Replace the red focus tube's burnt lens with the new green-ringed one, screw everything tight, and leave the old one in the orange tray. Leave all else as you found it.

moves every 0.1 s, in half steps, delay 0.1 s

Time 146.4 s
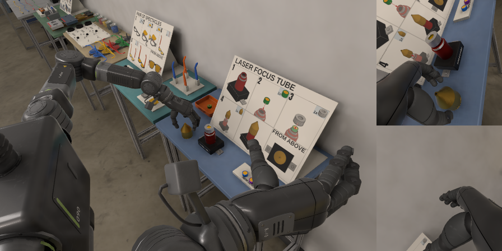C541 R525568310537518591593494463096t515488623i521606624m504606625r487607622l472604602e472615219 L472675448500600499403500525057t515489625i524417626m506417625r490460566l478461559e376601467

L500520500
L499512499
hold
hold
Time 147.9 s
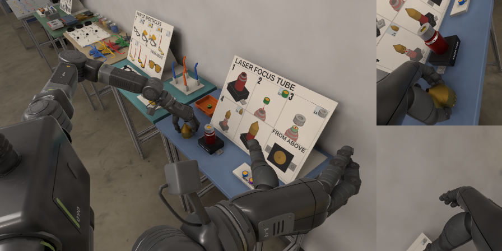C541 R525568310537518591593494463096t515488623i521606624m504606625r487607622l472604602e472615219 L472680448500600500403500525041t515483625i524426626m506426626r490460566l478461559e378601467

Lt500488498i499505499m500504499r500499498l501499498
Lt501481496i499507498m500507498r500500497
Li499508498m500507498l501499497
L500496500501498501500t502481497i499510498m500509498r500500497
L500486500501490501500t502482497r500500497l500500498
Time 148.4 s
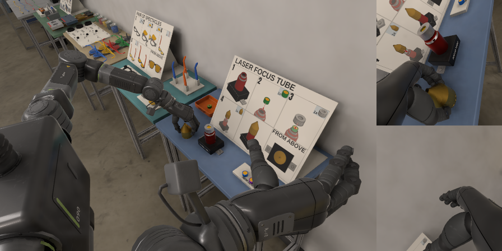C541 R525568310537518591593494463096t515488623i521606624m504606625r487607622l472604602e472615219 L472680448500600500403500525039t515481624i524427625m506427625r491460563l479460557e378601467

L501472499500480500500l500500498
L500448497500462500500r499500497l500500498
L500424497500444500500
L501408499501432499500t501482496r500499497l500499498
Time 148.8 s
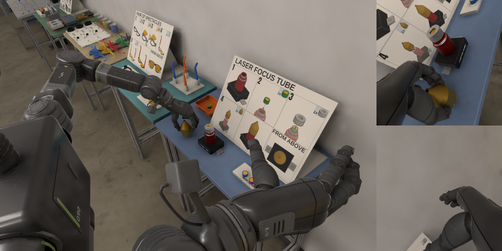C541 R525568310537518591593494463096t515488623i521606624m504606625r487607622l472604602e472615219 L472676448499600500401499514038t515481624i524427625m507427625r491460561l479460555e376601467

L503404497500424500500
Re500498500 L513418490500416500500e552476505
L524440482501412501500r500499498l500499498e595462506
L536460474501406501500e636454497
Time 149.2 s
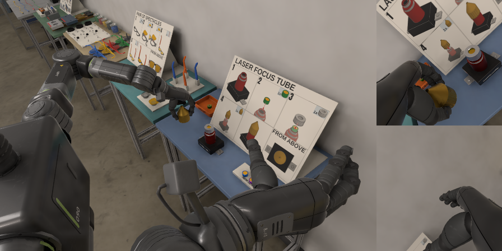C541 R525568310537518591593494463096t515488623i521606624m504606625r487607622l472604602e472615219 L473656447500600499411500454038t515481624i524427625m507427625r490459558l479459552e378598467

L543480464500400503500e663454482
L547488460500398503500r499498499e672460462
L547492460500400503500e658470448
L546492458500400503500e643470435
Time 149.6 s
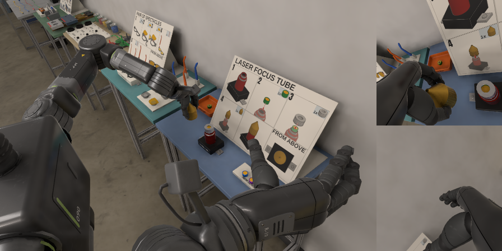C541 R525568310537518591593494463096t515488623i521606624m504606625r487607622l472604602e472615219 L481650441501600499464500407038t515481624i524427626m507427625r490458556l478458551e409589464

L543492458500400503500e629456421
L542494463500406503500e605444416
L537496470501416501500e585460421
L526506478500440500500e555490447
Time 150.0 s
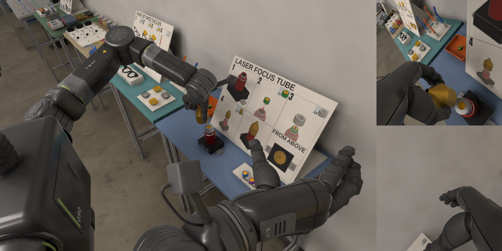C541 R526568310537518591593494463096t515488623i521606624m504606625r487607622l472604602e472615219 L491649433500600499536499407038t515481624i524427626m507427625r490457556l478458551e437581449

L514516486500462500500
L503516497500482500500
L497510500
L496504501
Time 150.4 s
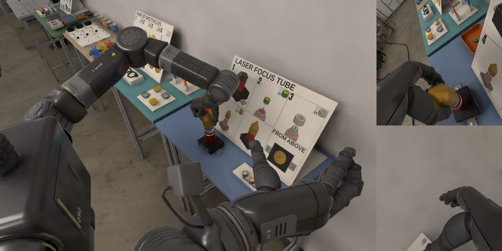C541 R526568310537518591593494463096t515488623i521606624m504606625r487607622l472604602e472615219 L496652429499600500564500423038t515481624i524427626m507427625r490457556l478458551e445581441

L497500500
hold
hold
hold
hold
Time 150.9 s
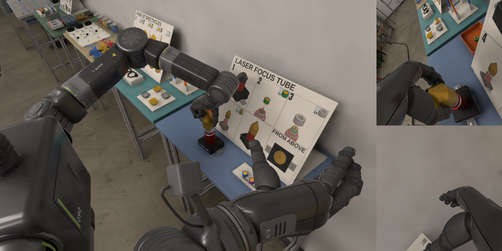C541 R526568310537518591593494463096t515488623i521606624m504606625r487607622l472604602e472615219 L496653429500600500563500423038t515481624i524427626m507427625r490457556l478458551e445581441

hold
L496496501
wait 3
L499498501
L499502501
L497506500
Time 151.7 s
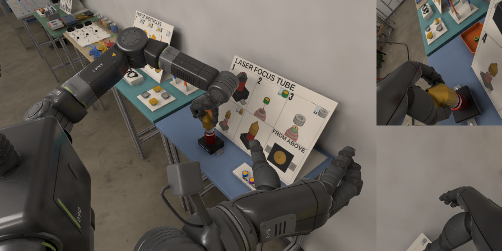C541 R526568310537518591593494463096t515488623i521606624m504606625r487607622l472604602e472615219 L495653429500600500563500423038t515481624i524427626m507427625r490457556l478458551e445581442

L496508501
L497508500
L499508501
L499508501
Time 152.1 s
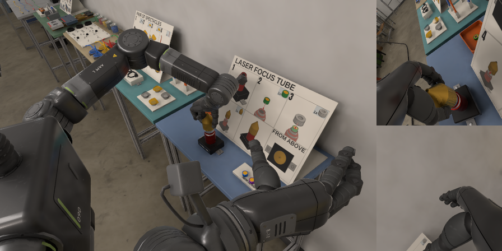C541 R526568310537518591593494463096t515488623i521606624m504606625r487607622l472604602e472615219 L495655429500600500563500423038t515481624i524427626m507427625r490457556l478458551e446582442

L497508500
L497508500
L497508500
L499508501
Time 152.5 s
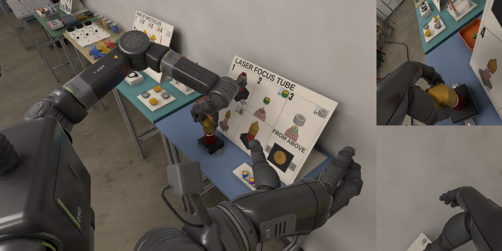C541 R526568310537518591593494463096t515488623i521606624m504606625r487607622l472604602e472615219 L495658430500600500563500423038t515481624i524427626m507427625r490457556l478458551e446584442

L499508501
L497508500
L497508500
L497508500
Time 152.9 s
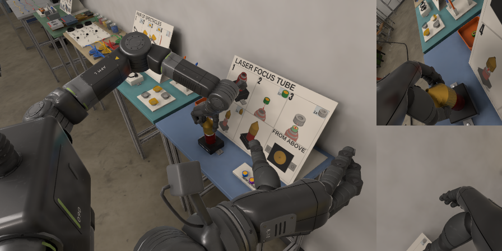C541 R526568310537518591593494463096t515488623i521606624m504606625r487607622l472604602e472615219 L495660430500600500563500423038t515481624i524427626m507427625r490457556l478458551e446585442

L497506500
L499504501
hold
hold
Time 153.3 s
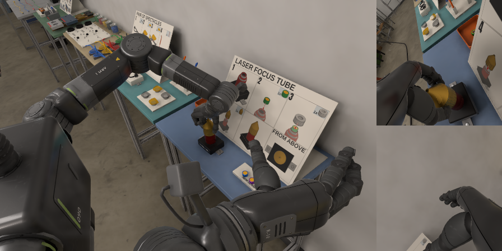C541 R526568310537518591593494463096t515488623i521606624m504606625r487607622l472604602e472615219 L495661430500600500563500423038t515481624i524428625m507428625r490457556l478458551e447586441

hold
L499500501499524499500
L499500501499550499500e486482511
L499500501501578499500
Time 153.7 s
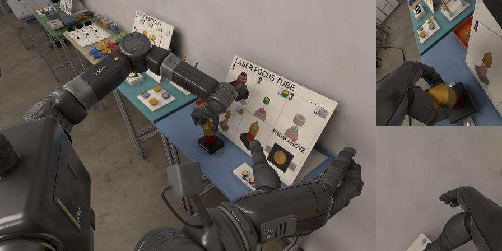C541 R526568310537518591593494464096t515488623i521606624m504606625r487607622l472604602e472615219 L495662430500600499554500416038t515481624i524428625m507428625r490457556l478458551e446586442

L499500501501600499500t503482496m499509497
L499502501499608499500
L499502501499610499500
L497500500500612500500e417518561
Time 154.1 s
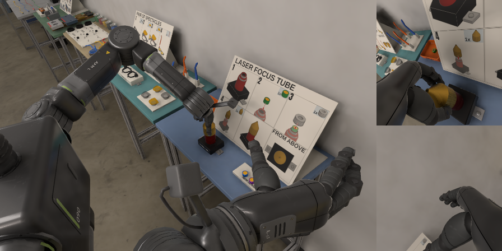C541 R525568310537517591593494464096t515488623i521606624m504606625r487607622l472604602e472615219 L495662430500600500483500401038t516481624i523428625m506428625r490457556l478458551e437582449

L497500500500610500500
L499500501500612500500t500482496
L497500500500610500500
L497500500499598499500
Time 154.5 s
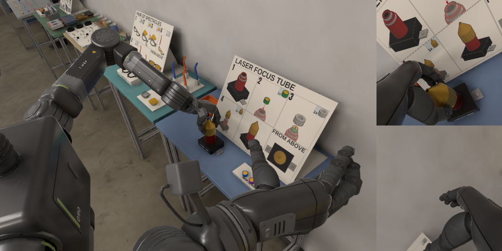C541 R525568310537518591593494464096t515488623i521606624m504606625r487607622l472604602e472615219 L495662430499600500415499447038t517481624i524427625m506428625r490457556l478458551e418585461

L497502500497586500500
L496502501499578501500
L496500501499568501500
L497500503497560500500t499483497
